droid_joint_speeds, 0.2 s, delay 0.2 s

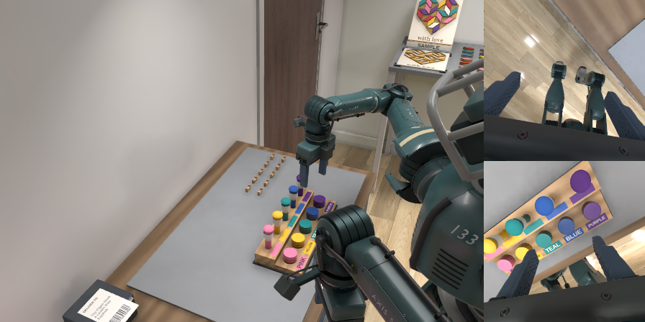R joints 93 104 -78 135 -80 101 -96, 255 -400 175, 1 -1 -100, -80 -60 0, 72. L joints 117 43 -88 111 116 -101 71, 376 153 287, 0 0 -100, 0 -100 0, 110. Torso joints 384. Base. Camera 556 577 913, -9 -82 -56, -99 12 -3

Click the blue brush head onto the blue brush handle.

[0.00, 0.00, 0.00, 0.01, 0.00, -0.01, 0.01, 0.32, 0.00, 0.00, 0.00, 0.00, 0.00, 0.00, 0.00, 0.00, 0.000, 0.000, 0.000, 0.00]
